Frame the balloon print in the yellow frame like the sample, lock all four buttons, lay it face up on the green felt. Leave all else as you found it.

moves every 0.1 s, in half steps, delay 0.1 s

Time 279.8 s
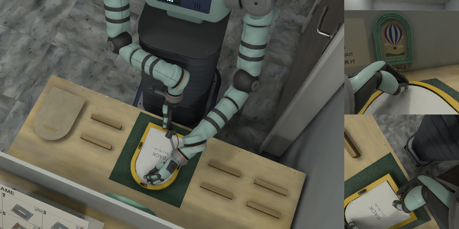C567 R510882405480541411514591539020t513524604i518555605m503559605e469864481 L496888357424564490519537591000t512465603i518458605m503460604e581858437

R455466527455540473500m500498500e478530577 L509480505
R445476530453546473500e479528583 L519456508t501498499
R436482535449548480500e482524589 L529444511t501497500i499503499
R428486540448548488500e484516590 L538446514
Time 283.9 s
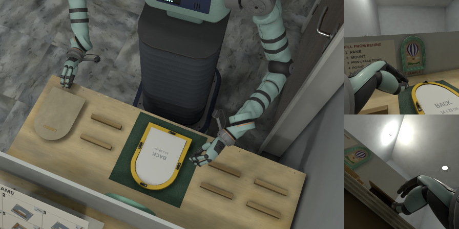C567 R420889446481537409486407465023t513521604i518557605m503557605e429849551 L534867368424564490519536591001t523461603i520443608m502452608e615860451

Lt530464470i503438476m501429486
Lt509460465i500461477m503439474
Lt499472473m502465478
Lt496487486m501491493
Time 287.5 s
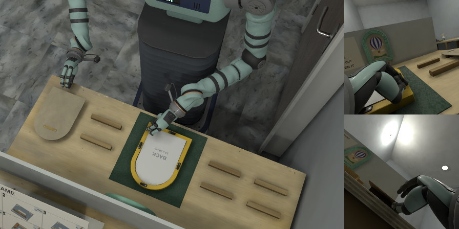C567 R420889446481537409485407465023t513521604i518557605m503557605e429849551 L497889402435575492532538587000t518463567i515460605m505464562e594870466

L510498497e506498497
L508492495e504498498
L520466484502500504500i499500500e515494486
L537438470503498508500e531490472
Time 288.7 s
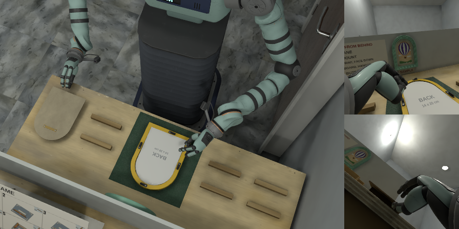C567 R420889446481537409486407465023t513521604i518557605m503557605e429849551 L529868373425566491521536591000t518463567i514460605m505464562e622852446

L541486467
hold
hold
L498496502
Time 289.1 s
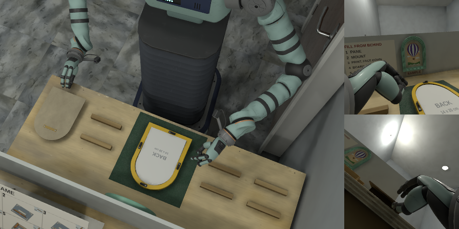C567 R420889446481537409486407465023t513521604i518557605m503557605e429849551 L534867368424564490519536591000t518463567i514460605m505464562e626848443

hold
L500498502e487516511
Le475536525
Le465544530
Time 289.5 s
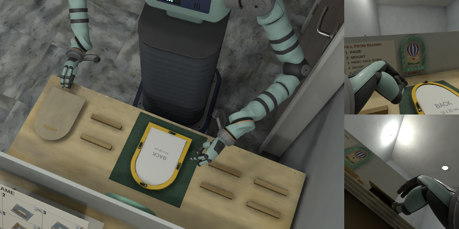C567 R420889446481537409486407465023t513521604i518557605m503557605e429849551 L534867368424564490519536592000t518463567i514460605m505464562e623852446

Le457544533
Le466530524
hold
hold
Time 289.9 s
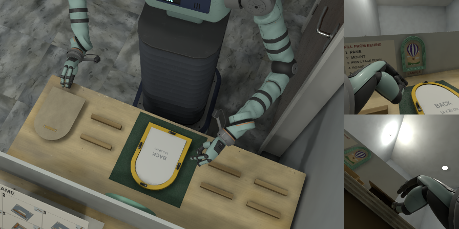C567 R420889446481537409485407465023t513521604i518557605m503557605e429849551 L533867368424564490519536591000t518463567i514460605m505464562e617858450

hold
L469498530500502496500
L436500559497504494500
L425500569495504492500
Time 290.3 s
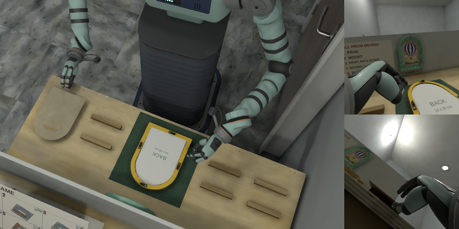C567 R420889446481537409486407465023t513521604i518557605m503557605e429849551 L527867374426566491521536591000t518463567i514460605m505464562e611862454

L425502569497504492500
L427510567497504492500
L429516566497504492500
L431524564497506492500e448518540
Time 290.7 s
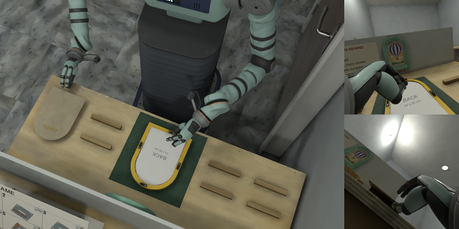C567 R420889446481537409485407465023t513521604i518557605m503557605e429849551 L510870389430570491526537589000t518463567i514460605m505464562e597869463

L432534562497506492500e470508521
L442548555497504492500e485504512
L455560543497504494500e492502505
L471560527498504496500e496502502
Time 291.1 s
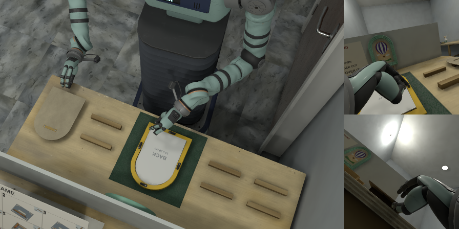C567 R420889446481537409485407465023t513521604i518557605m503557605e429849551 L497881401434574492531537587000t518463567i514460605m505464562e592870467

L489550513498504496500e498502502
L502528504e504500500
L512508497e509498495
L513498494e511496495
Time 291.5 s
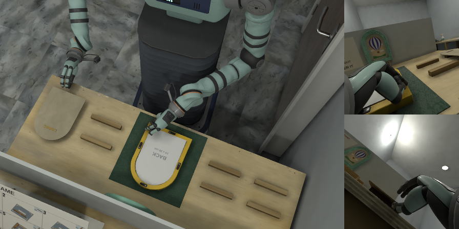C567 R420889446481537409485407465023t513521604i518557605m503557605e429849551 L496889402435575492533538586000t518463567i514459605m505464562e593870467

L514498496e509498495
Li500501500e506500497
L508492495
L520466484502498502500
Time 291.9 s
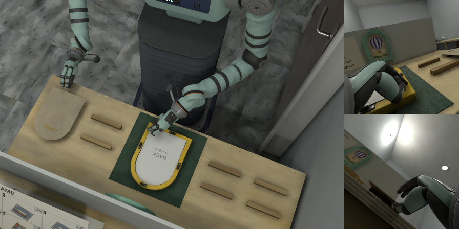C567 R420889446481537409485407465023t513521604i518557605m503557605e429849551 L498888402435575492533538587000t518463567i514460605m505464562e595870466

L537438468503496506500
L553436454503496510500
L566448442503496510500
L573458435503494510500
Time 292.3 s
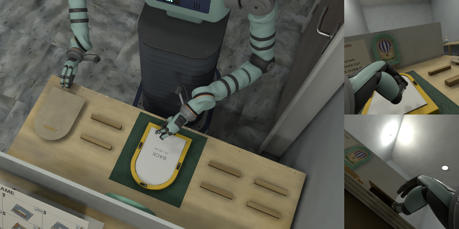C567 R420889446481537409485407465023t513521604i518557605m503557605e429849551 L508876392431572492528537588000t518463567i515461604m505464562e604866459

L575464433503494510500
L575468433503496510500
L575472433503496510500
L573476435503494508500
